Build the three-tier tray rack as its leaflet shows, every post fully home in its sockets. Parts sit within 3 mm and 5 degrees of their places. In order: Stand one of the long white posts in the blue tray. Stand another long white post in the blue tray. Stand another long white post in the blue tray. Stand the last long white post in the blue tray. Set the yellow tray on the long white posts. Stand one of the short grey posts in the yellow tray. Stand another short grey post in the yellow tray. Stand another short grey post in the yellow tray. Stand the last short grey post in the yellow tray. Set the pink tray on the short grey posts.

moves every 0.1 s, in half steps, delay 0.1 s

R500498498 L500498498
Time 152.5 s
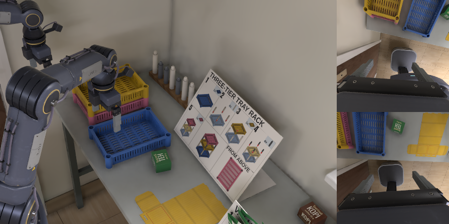C542 R458738496500600500564500423110e431654426 L398732544500600500564500423110e329653512

B504500499
B514501497
B527501493
R502502502 B540502489
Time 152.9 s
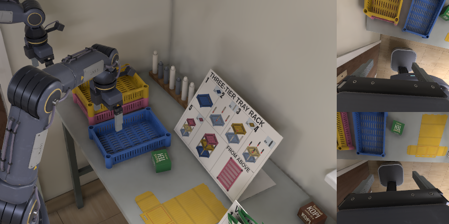C542 R464737499500600500563500423110e435654430 L405732548500600500563500423110e334653516

B551502487
B560502485
B564502484
L497498496 B567502482
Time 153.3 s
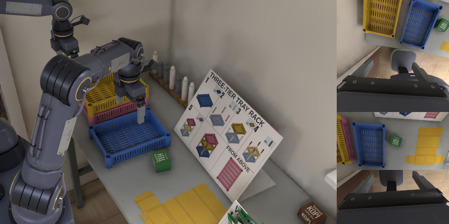C542 R482738510500600500560500420110e452654442 L425732561500600500560500420110e355654533

B565502483
B559502485
B551502487
B539501490
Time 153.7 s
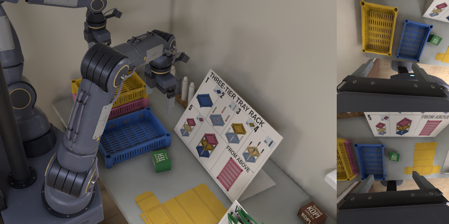C542 R504738521500600500557500418110e470654454 L449732575500600500557500418110e377653549

B526501493
B512501497
hold
hold
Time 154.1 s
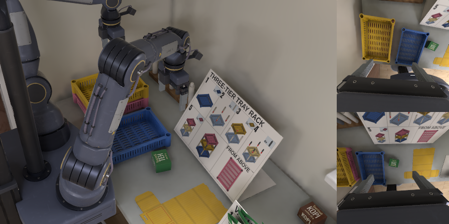C542 R509738524500600500556500417110e475654457 L455732578500600500556500417110e383653553

hold
hold
hold
hold
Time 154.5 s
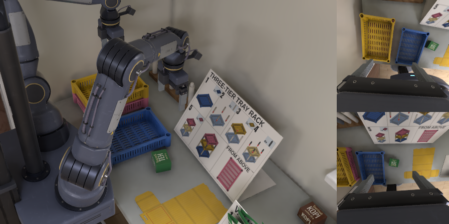C542 R510738524500600500556500417110e475654458 L455732578500600500556500417110e383654554

hold
R509518479 L511510523502496500496
R522538457500502500500 L525522549504492497484
R536556437500504500500 L536532572505484495500
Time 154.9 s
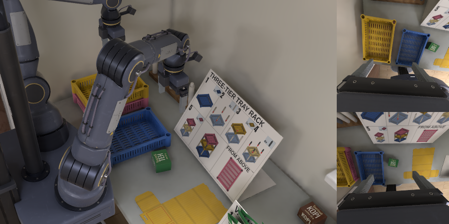C542 R511741520500600500555500417110e476654456 L457734583500600501558501419107e387654556

R539564428500506500500 L540534583509476493474
R540568422500508500500 L543536591511472492500
R542570420500508500500 L545538595513470492487
R542570422500506500500 L545540595513470492500
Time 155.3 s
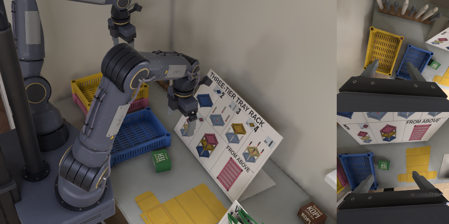C542 R520755505499600500551500414110e480655452 L466742601504600508572503431068e399657562

R542568422500506498500 L545538593513470492488
R542570420500506498500 L543538595513470492500
R542570422500506500500 L543538595513470492493
R540568422500506500500 L543538595513470492500
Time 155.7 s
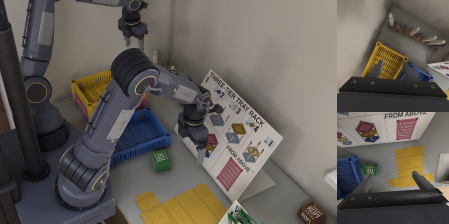C542 R529770489500600500548500412110e486658451 L475750620506598517585504447049e412663569

R542568422500508500500 L545538595513470490500
R540568422500506498500 L543538595513472490500
R538566426500506498500 L543538593511472492500
R534556435 L543540595511470492500
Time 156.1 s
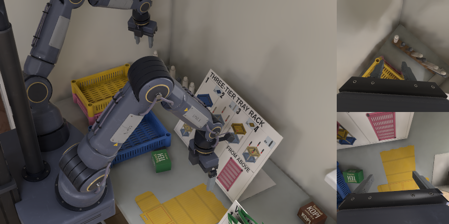C542 R537784473500600500544500410110e496663450 L484759640507596526594503466049e425673577

R526540452 L543540591511472492500
R512522472500502500500 L538540584511476492500
L531538568507484495500
L518540540506492497500
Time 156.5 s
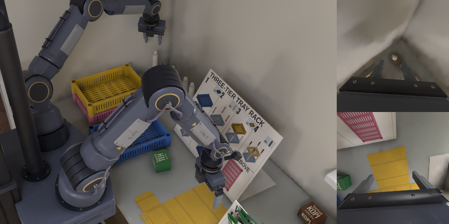C542 R541790467500600500542500409110e501666449 L492767657505594533598501482049e436689584

R498498500 L506540515
L500524500502500498500
hold
hold
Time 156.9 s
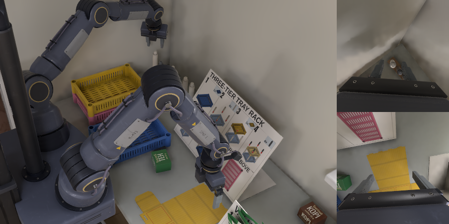C542 R541790467500600500542500409110e501666449 L493773659506594534599500483049e438693586

hold
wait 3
R498498498 L497496496
hold
hold
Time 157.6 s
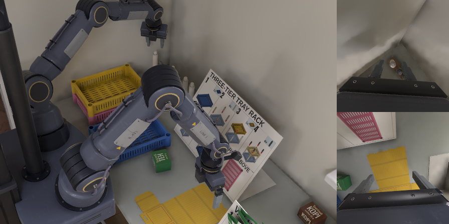C542 R541790467500600500542500409110e501666449 L493773659506594534599500483049e438692586

hold
L500524500
L500550502
L500570500
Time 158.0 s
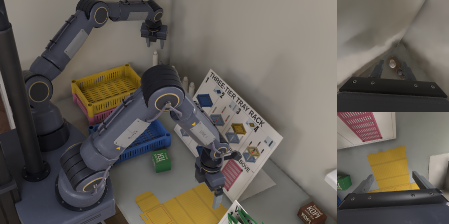C542 R541790467500600500542500409110e501666449 L493778659506594534599500483049e439695586

L500570500
L498566498
L498552498
L498528498
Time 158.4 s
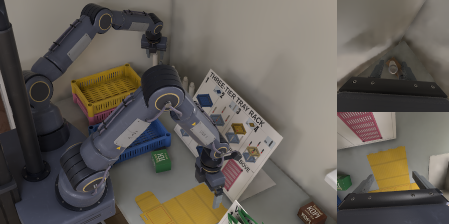C542 R541790467500600500542500409110e501666449 L494792659506594534599500483049e441701588

hold
hold
L500498498500500500460
L500498498500500500460
L500498498500500500460
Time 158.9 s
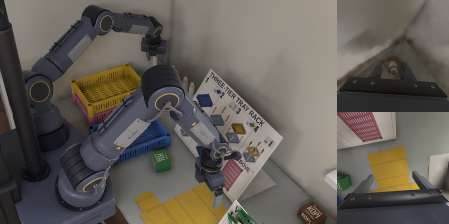C542 R541790467500600500542500409110e501666449 L494793659506594534599500483047e442702588

L498498498500500500460
L498498498500500500468
hold
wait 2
L498474498
